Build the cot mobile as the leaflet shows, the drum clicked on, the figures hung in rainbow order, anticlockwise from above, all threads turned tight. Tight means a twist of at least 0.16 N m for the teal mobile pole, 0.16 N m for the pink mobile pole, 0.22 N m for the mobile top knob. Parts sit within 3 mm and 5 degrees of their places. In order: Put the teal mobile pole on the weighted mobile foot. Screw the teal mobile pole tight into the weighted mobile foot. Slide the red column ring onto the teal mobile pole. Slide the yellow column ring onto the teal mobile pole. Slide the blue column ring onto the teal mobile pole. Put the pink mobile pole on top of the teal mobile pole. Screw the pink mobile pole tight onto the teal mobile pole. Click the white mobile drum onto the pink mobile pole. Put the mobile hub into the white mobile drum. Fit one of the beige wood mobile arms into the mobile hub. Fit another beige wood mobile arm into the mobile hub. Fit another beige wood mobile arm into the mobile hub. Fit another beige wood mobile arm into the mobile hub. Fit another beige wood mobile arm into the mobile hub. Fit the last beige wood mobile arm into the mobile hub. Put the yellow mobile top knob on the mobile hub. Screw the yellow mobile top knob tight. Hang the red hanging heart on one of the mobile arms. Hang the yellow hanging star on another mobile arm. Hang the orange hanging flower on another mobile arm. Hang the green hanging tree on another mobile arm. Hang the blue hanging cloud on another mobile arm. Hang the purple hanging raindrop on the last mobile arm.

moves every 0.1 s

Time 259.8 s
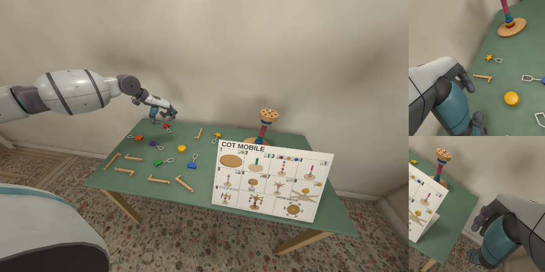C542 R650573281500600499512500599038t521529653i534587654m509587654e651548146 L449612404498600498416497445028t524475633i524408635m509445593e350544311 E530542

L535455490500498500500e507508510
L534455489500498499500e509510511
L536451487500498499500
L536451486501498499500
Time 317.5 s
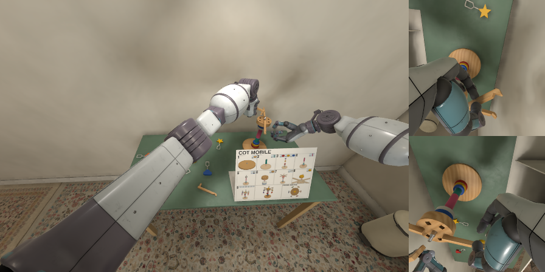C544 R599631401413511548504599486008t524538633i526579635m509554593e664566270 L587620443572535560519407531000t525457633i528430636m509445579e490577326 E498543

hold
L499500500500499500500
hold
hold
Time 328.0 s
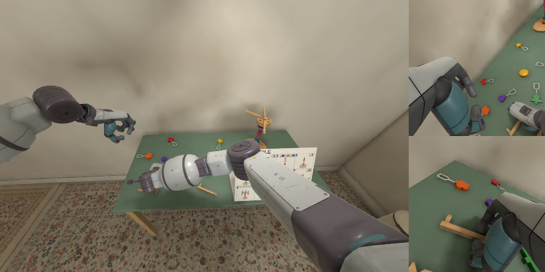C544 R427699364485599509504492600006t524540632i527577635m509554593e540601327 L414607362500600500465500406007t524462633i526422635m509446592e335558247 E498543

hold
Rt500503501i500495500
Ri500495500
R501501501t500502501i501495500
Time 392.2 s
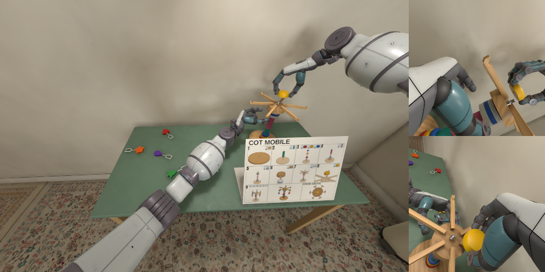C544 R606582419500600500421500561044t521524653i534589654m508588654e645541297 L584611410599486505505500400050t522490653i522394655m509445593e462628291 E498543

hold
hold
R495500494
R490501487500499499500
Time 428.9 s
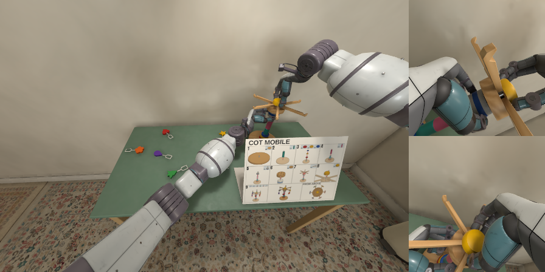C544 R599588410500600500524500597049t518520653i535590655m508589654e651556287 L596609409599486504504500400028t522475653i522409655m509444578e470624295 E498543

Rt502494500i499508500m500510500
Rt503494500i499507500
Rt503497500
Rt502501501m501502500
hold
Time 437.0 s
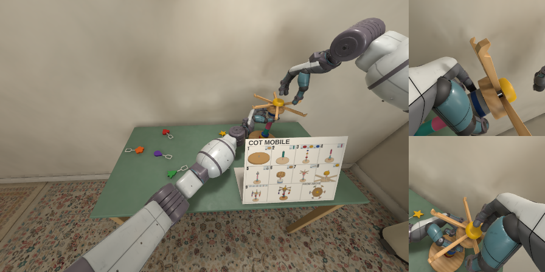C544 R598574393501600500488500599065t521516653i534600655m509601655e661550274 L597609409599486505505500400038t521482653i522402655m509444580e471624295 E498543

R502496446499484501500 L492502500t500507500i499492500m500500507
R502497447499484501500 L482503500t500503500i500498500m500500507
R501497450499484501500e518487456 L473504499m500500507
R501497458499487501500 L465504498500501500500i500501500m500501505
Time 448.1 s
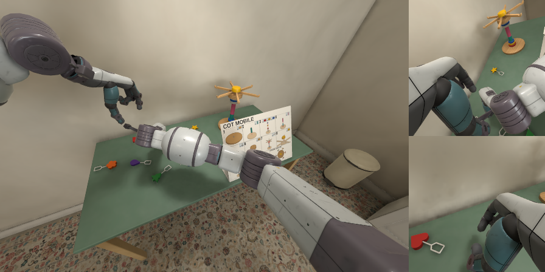C544 R427642394458587525542494590016t524532634i526583635m509554593e550603318 L435571357500600500465500406048t521489653i521396655m509445593e340535257 E498543

R451523514499507503500e442487500
R458518513499506502500e450475506
R470512511500505501500e463473507
R483507507500503501500e478480505
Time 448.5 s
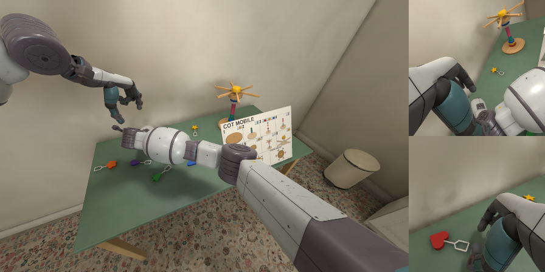C544 R412649398458587527549496587016t524532634i526583635m509554593e530596319 L435571357500600500465500406048t521489653i521395655m509445593e340535257 E498543

R494502504
hold
hold
hold
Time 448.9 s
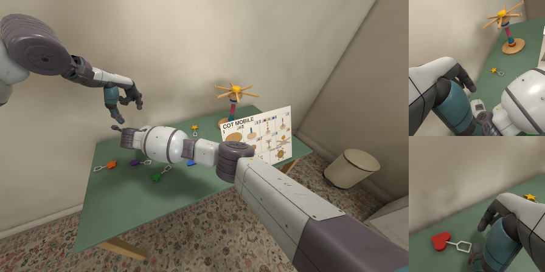C544 R411649399458586527550497587016t524532634i526583635m509554593e527593320 L435571357500600500465500406048t521489653i521395655m509445593e339535257 E498543

hold
hold
R495508503
R489516507
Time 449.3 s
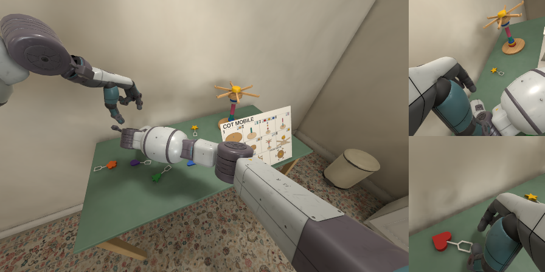C544 R409651400458587527550497587016t524532634i526583635m509554593e526593319 L435571357500600500465500406048t521489653i521395655m509445593e339535257 E498543

R484525510500499500500
R483527511500499500500
R488525508e478502491
R494519504e487501494
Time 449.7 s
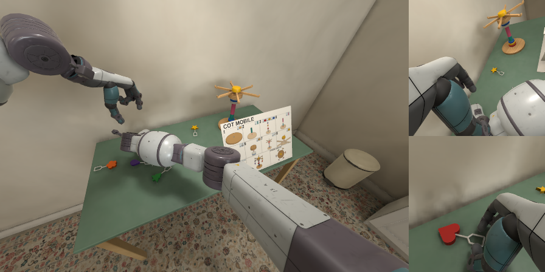C544 R404661403458587526549497587016t524532634i526583635m509554593e516595315 L435571357500600500465500406048t521489653i521396655m509445593e340535257 E498543

R500513501
R501508500
hold
hold
hold
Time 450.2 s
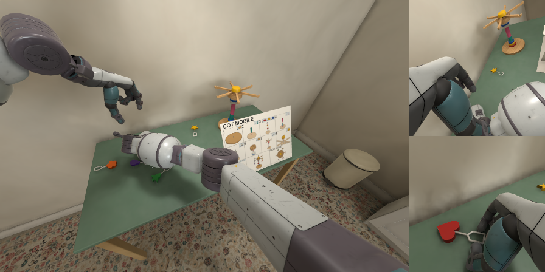C544 R404663403457587526549497587015t525533633i526583635m509554593e514595314 L435571357500600500465500406048t521489653i521395655m509445593e339535258 E498543

R500503501t498503500i500497500
R500502501t499507501i501494501
Rt499510501i501491501
Rt499501500i500499500
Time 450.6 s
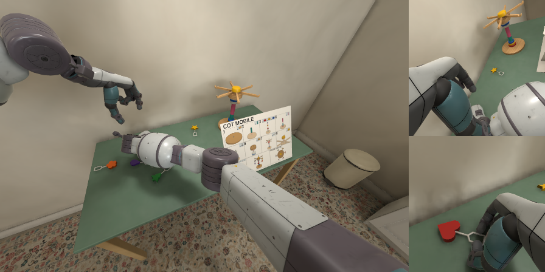C544 R404662403457587526549497587007t525539634i526578637m509554593e514595314 L435571357500600500465500406048t521489653i521396655m509445593e339535257 E498543

Rt499500499i500500498m500500497
Rt499501499i500498498m500499496
Ri500498499
R501501500m500500496
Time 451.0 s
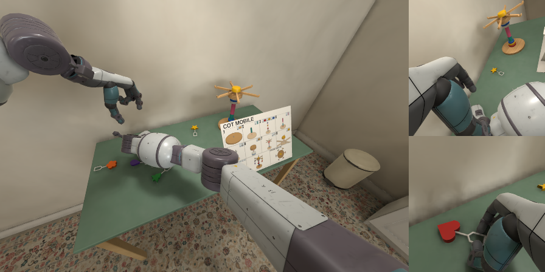C544 R404663403457587526549497587007t525538633i526578635m509553589e514595314 L435571357500600500465500406048t521489653i521396655m509445593e339535257 E498543

R501498501
R501492501m500501497
R500478500
R501464499t500502499i500498500e511487511
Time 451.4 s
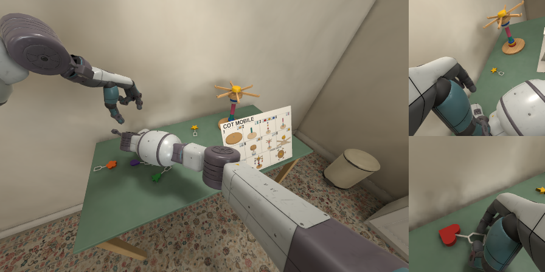C544 R404657403458587527549497587008t524538633i526578635m509555585e516594315 L435571357500600500465500406048t521489653i521395655m509445593e340535257 E498543

R506456498501499499500e518484515
R512455495502498498500e526480519
R525465490504496497500e541485519
R538475486507494495500e554490518
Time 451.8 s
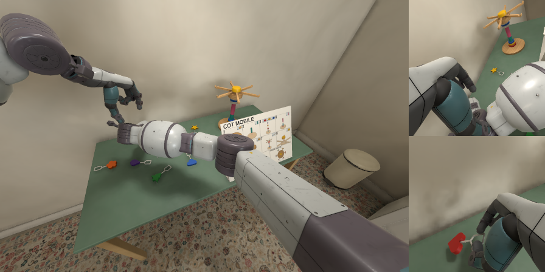C544 R411641401459586529545491589008t524538633i526578636m509555585e526588322 L435571357500600500465500406048t521489653i521396655m509445593e340535257 E498543

R549485484508492493500e562495515
R553487484507491492500e565494512
R554486488506490491500e563488511
R554484492505490489500e560481509
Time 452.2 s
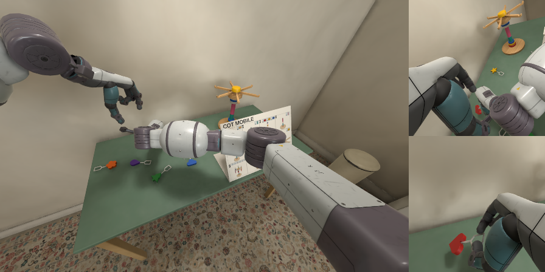C544 R432635395465587534532477592008t524538633i526578636m509555585e551585327 L435571357500600500465500406048t521489653i521396655m509445593e339535257 E498543

R553482497503489487500e556475508
R553479502501488486500e553469507
R552478508498488485500e548464506
R550477514497488483500e542460505
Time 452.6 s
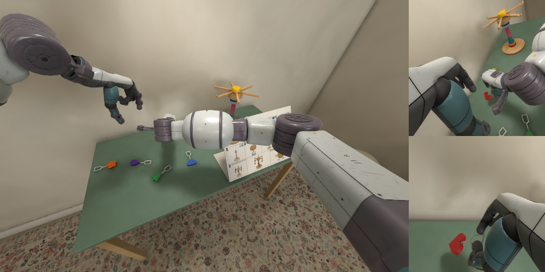C544 R453627396478592531513471595008t524538633i526578636m509555585e573573330 L435571357500600500465500406048t521489653i521396655m509445593e339535257 E498543

R547475519496488481500e533456505
R545475523495488479500e526455504
R542473526495488479500e519454503
R541473528495489479500e514456502
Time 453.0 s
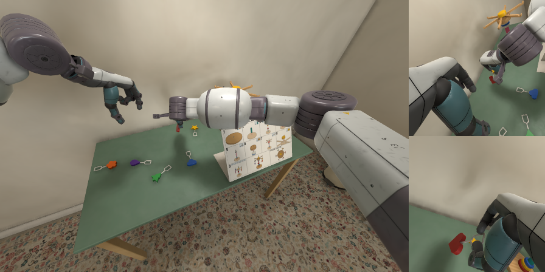C544 R472617405500597524489476597008t524538633i526578636m509555585e584556332 L435571357500600500465500406048t521489653i521395655m509445593e339535257 E498543

R539474529495489478500e507459502
R540475530496489478500e505463501
R540475530497488479500e505466500
R542477528498489480500e508470498
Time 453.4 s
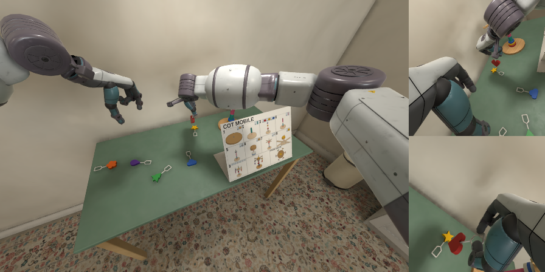C544 R490607417526594521468488594008t524538633i526578636m509555585e587540332 L435571357500600500465500406048t521489653i521396655m509445593e340535257 E498543

R543478525499489482500e512475496
R545478522501488483500e517477494
R547479518502488486500e525481491
R545483514502489489500e528484489
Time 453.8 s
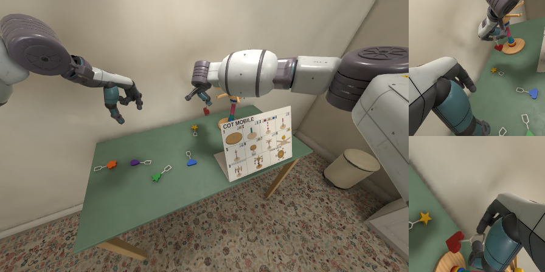C544 R509598426542586528451496587008t524538633i526578636m509555585e594531330 L435571357500600500465500406048t521489653i521396655m509445593e340535257 E498543

R535487509502491493500
R523491505502494496500
R511498502501497498500
hold
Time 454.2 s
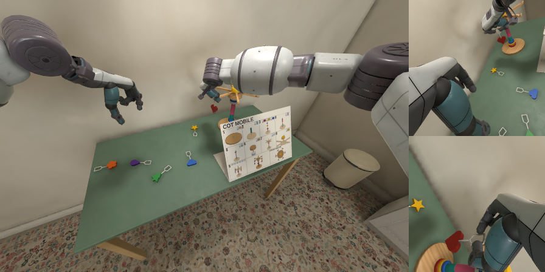C544 R517596429545583533444497583008t524538633i526578636m509555585e602529326 L435572357500600500465500406048t521489653i521396655m509445593e339535257 E498543

hold
hold
hold
R502498499500503500500
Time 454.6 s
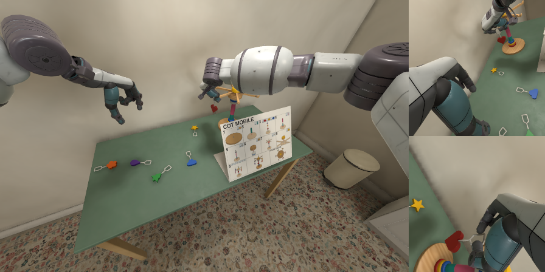C544 R518596428545583533445497583008t524538633i526578636m509555585e602529326 L435572357500600500465500406048t521489653i521396655m509445593e339535257 E498543

R505497499501506500500
R508497502501506500500
R511499505501504500500
R512502506
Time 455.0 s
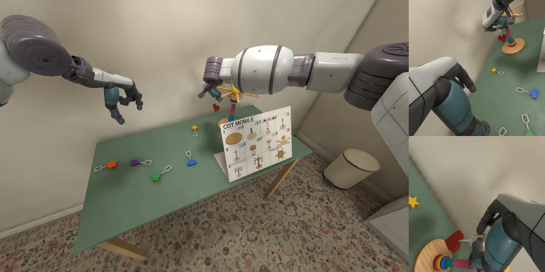C544 R521595429547583531451496587008t524538633i526578636m509555585e602529326 L435572357500600500465500406048t521489653i521396655m509445593e340535257 E498543

R510504506
R507507504
R504507503
R502507501
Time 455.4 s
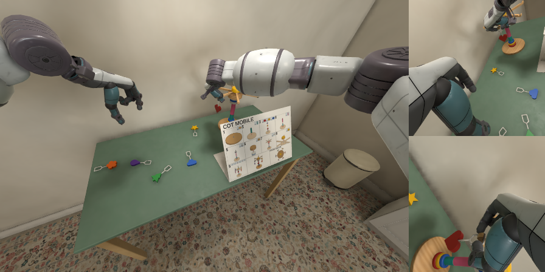C544 R524597431547583530451496587008t524538633i526578636m509555585e603530326 L435572357500600500465500406048t521489653i521396655m509445593e339535257 E498543

R500504500
hold
hold
hold
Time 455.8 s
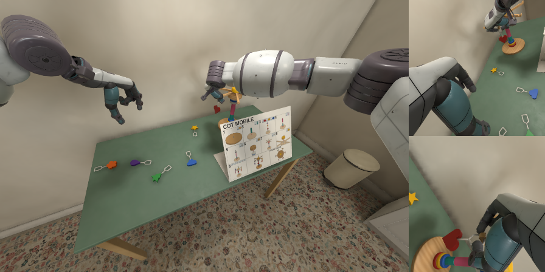C544 R524598431547583531451496587008t524538633i526578636m509555585e603531326 L435572357500600500465500406048t521489653i521396655m509445593e339535257 E498543

R500500501
R497500505t502504499i501496498e495498502
R495500508t502506498i501494497m500500497e492497503
Rt501507498m500500496
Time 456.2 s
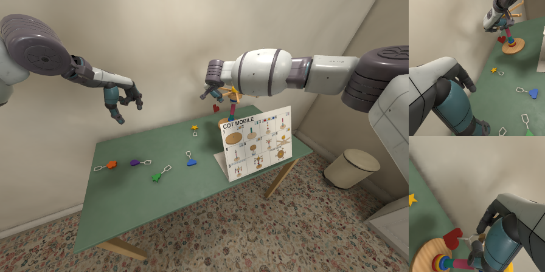C544 R523598433547583531451496587008t525538633i526578635m509555584e601530327 L435571357500600500465500406048t521489653i521396655m509445593e339535257 E498543

hold
R501501498m500501497
R502501496t501505498i501495498
Rt500502499i500498499m500500501
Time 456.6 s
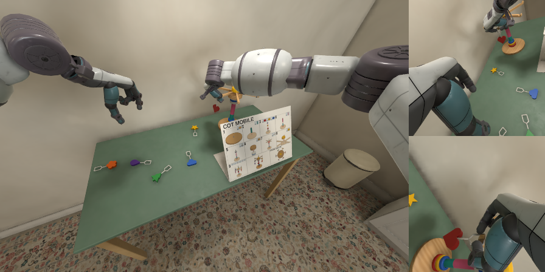C544 R523598432547583531451496587008t525538634i526578635m509555580e601530327 L435571357500600500465500406048t521489653i521396655m509445593e339535257 E498543

Rt500499500i500501500
hold
Rt501498500i500501500
Rt500497500i499503500m500499503
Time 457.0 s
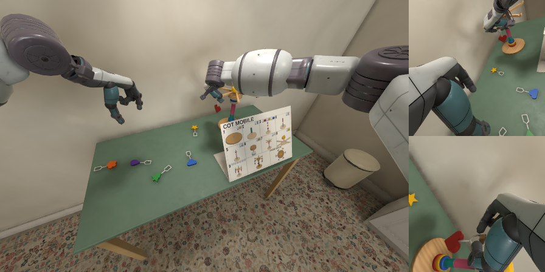C544 R523598432547583531451496587010t525537634i526579635m509555582e602530327 L435571357500600500465500406048t521489653i521395655m509445593e340535257 E498543

R500499499t499495500i499505500m500499507
R500495499m500500507
R500489500i500503500m500500507
R500480501499500501500
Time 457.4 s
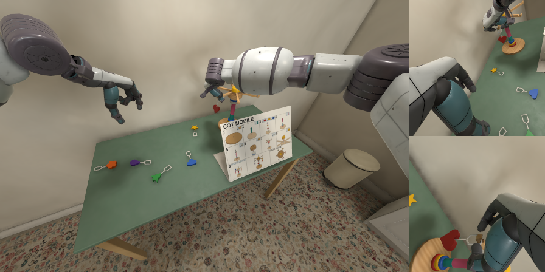C544 R523595432547583531451496587016t524532634i526584635m509554591e602529326 L435571357500600500465500406048t521489653i521396655m509445593e339535257 E498543

R499473501497501502500m500500503
R494471503491504503500e487484503
R488475504485508505500e472485509
R480483505480513508500e461491512
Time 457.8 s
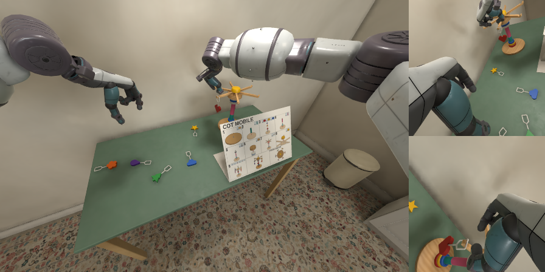C544 R520585433544589515458506590016t524532634i526584635m509554593e597524328 L435571357500600500465500406048t521489653i521396655m509445593e339535258 E498543

R477493504477517511500e453501515
R474499502479522512500e449506515
R475502500483525511500e453506511
R476512495487528511500e461509509
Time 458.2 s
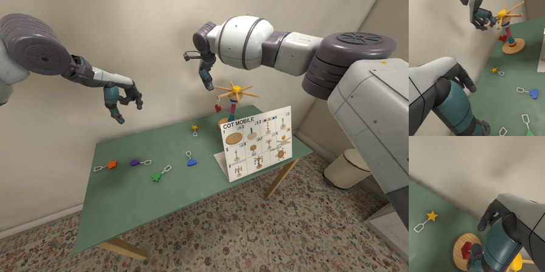C544 R509585431527594478485527595016t524532634i526584635m509554593e578525333 L435571357500600500465500406048t521489653i521396655m509445593e340535257 E498543

R478518493491530510500e472513506
R479522492495532509500e483513503
R481526490498533507500e490513502
R482528489501533506500e496512501
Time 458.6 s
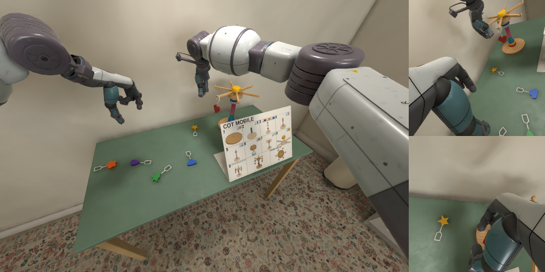C544 R501593427504594465519533592016t524532634i526584635m509554593e570530335 L435571357500600500465500406048t521489653i521396655m509445593e340535257 E498543

R482531487503533505500
R483534487506533504500
R485536486507533503500
R487539486509532501500
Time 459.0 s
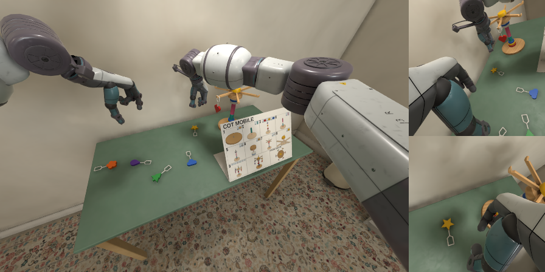C544 R492608422482596477561529574016t524532634i526584635m509554593e570537335 L435571357500600500465500406048t521489653i521396655m509445593e340535257 E498543

R487541486510532499500e492516500
R488544485511532498500e486517501
R489544486512532497500e480520501
R492548487514530495500e476526500
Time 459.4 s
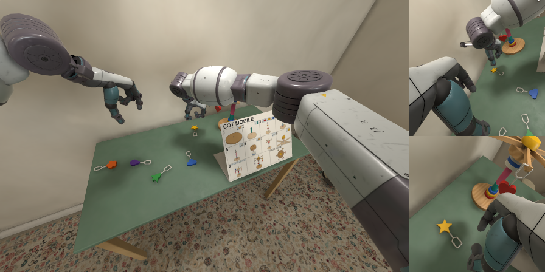C544 R488626417480598502588517544016t524532634i526584635m509554593e565544336 L435571357500600500465500406048t521489653i521396655m509445593e340535257 E498543

R493549489516528494500e471529499
R497550490518525493500e469531498
R499547492519522492500e468531496
R501536495516515493500
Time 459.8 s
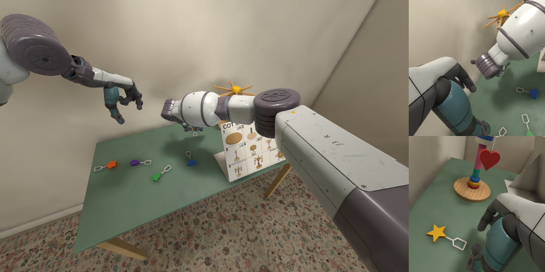C544 R487643415493596528598503518017t524532634i526584635m509554593e553557335 L435571357500600500465500406048t521489653i521395655m509445593e340535257 E498543

R501523498511509495500
R502510500
hold
hold
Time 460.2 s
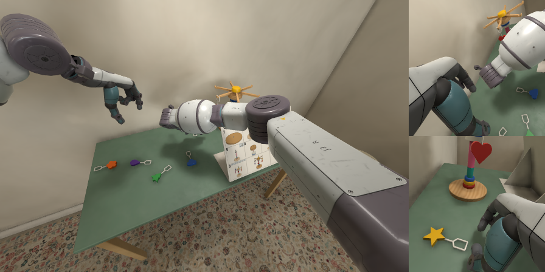C544 R488649415499593537599497510017t524532634i526584635m509554593e549562334 L435571357500600500465500406048t521489653i521396655m509445593e340535257 E498543

R500500500500500500500
hold
R499504503
R499510510
R498518517
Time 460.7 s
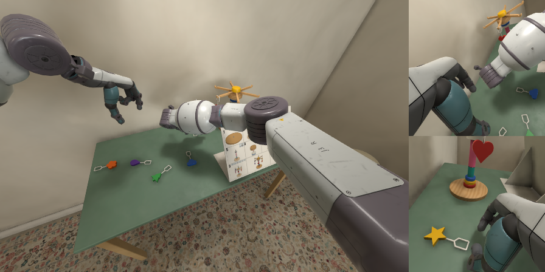C544 R487651416499593537599497510017t524532634i526584635m509554593e547563334 L435571357500600500465500406048t521489653i521395655m509445593e339535257 E498543

R498525521
R498526518
R499523511
R500515504
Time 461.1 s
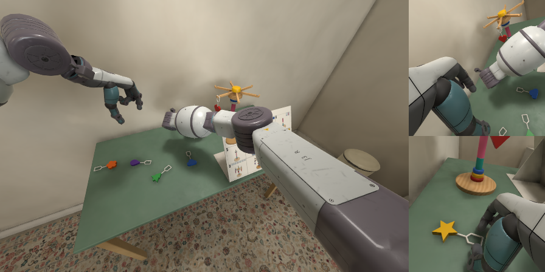C544 R487659423499593537599497510017t524532634i526584635m509554593e539570331 L435571357500600500465500406048t521489653i521396655m509445593e340535257 E498543

R500510500e499511497
R500504500e502508498
Re502505498
hold
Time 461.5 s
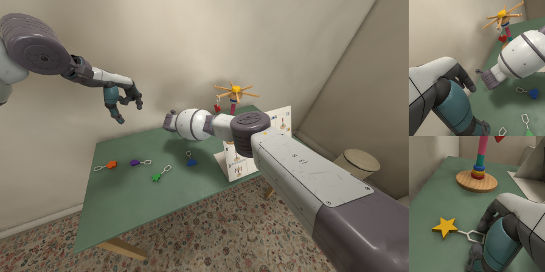C544 R487662423499593537599497510016t524532633i526584635m509554593e539573330 L435571357500600500465500406048t521489653i521396655m509445593e339535257 E498543

Rt500501500
hold
Rt500502500i500498500
Rt500505500i500495500
R500501501t500508500i501492500e501505498
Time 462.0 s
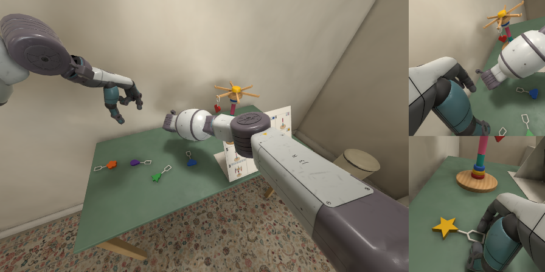C544 R487663423499593537599497510012t524535633i526581635m509554593e539573330 L435571357500600500465500406048t521489653i521396655m509445593e340535257 E498543

Rt500509500i501495500
Ri501495500
Rt499495500i500498499
Rt500495499i500497498m500500498
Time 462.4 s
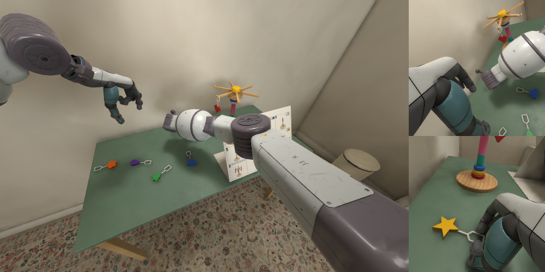C544 R487663424499593537599497510008t524538633i526578636m509554593e539574330 L435571357500600500465500406048t521489653i521396655m509445593e340535257 E498543

Rm500500496
R500500500t500499500i501497500
R500496500i500498500m500500497
R500490500t499501500m500500498e505499501
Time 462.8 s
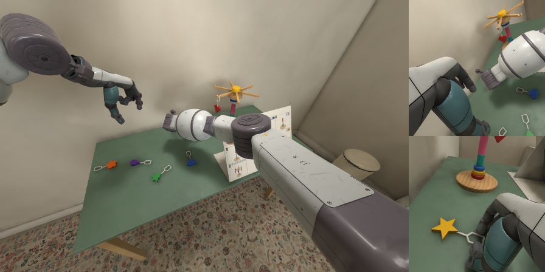C544 R487662423499593537599497510009t525535633i527575635m509554588e539574330 L435571357500600500465500406048t521489653i521396655m509445593e340535257 E498543

R500476500t500502499m500500498
R501464499500499500500i500498499
R502452497499498500500
R504449493497495499500e527469509
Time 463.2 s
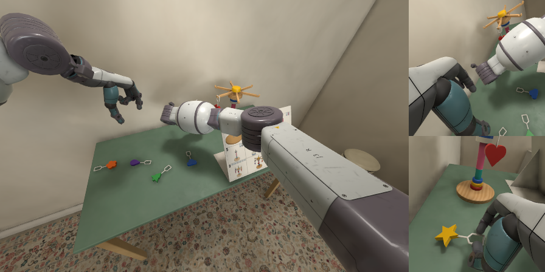C544 R487646422499593537599497512008t525536633i526576635m509554587e545569332 L435571357500600500465500406048t521489653i521396655m509445593e340535257 E498543

R509447487495491499500e537465509
R515450480492487498500e546462507
R522454476490485497500e551459504
R527456475490484496500e551459501
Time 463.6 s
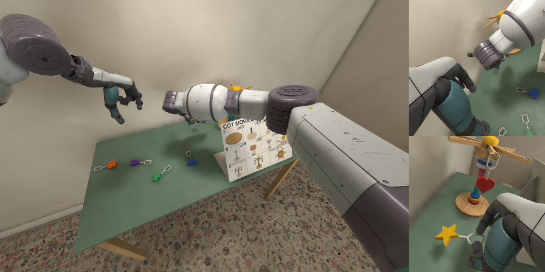C544 R494627414496596527595495530008t525536633i526576635m509554587e562554335 L435571357500600500465500406048t521489653i521396655m509445593e339535257 E498543

R531457476490485495500e548463498
R534459478490486495500e546467495
R538462481490487494500e545469492
R541464484490488494500e543469490
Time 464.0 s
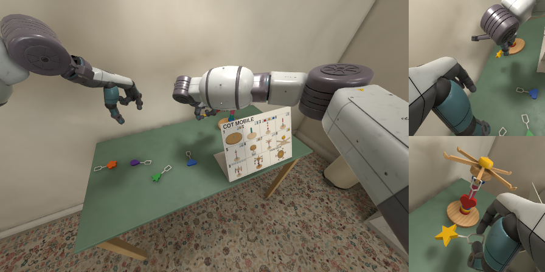C544 R506613406499599516588494546008t525536633i526576635m509554587e582540333 L435571357500600500465500406048t521489653i521396655m509445593e340535257 E498543

R544466486491489493500
R546468488492489493500
R548470491492490493500e538476485
R550472494492491492500e538478483
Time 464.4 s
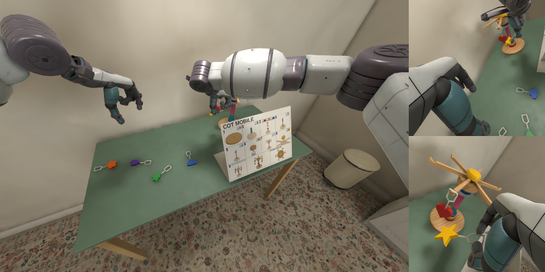C544 R527598400508600505578491561008t525536633i526576635m509554587e599530328 L435571357500600500465500406048t521489653i521396655m509445593e339535257 E498543

R551475498493492492500e534480483
R551479500493492492500e533482482
R552479504493493492500e530483483
R553484506493493492500e528486482
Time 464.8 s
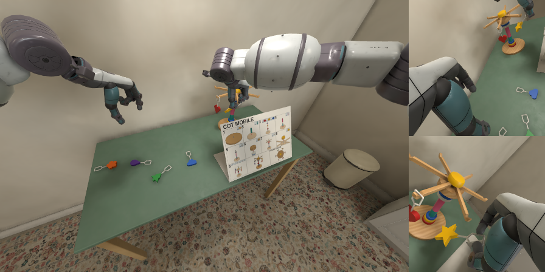C544 R548590400519598496570489571008t525536633i526576635m509554587e612522321 L435572357500600500465500406048t521489653i521396655m509445593e339535257 E498543

R554487511493493492500e524489484
R553490515493493491500e520492486
R552495520492492491500e515494489
R549499524492492491500e510498493
